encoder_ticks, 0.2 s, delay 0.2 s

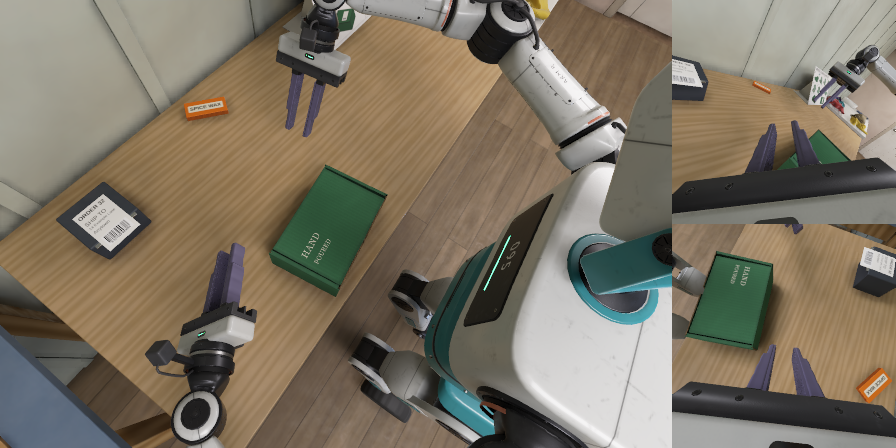R joints 100 25 -96 56 121 -84 -70, 588 -113 169, -5 41 -91, 99 17 2, 30. L joints 66 79 -83 112 161 -20 -45, 517 191 157, 56 -79 -27, -50 -58 64, 28. Torso joints 286. Base. Camera 299 260 743, 15 -37 -92, -82 -56 9
3188,2337,960,2690,3423,1093,1257,30,2801,2948,1102,3328,3876,1823,1541,28,286,0,0,2048

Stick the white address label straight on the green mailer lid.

3191,2336,958,2692,3417,1094,1257,30,2526,2866,1376,3232,3932,1945,1703,28,286,0,0,2048
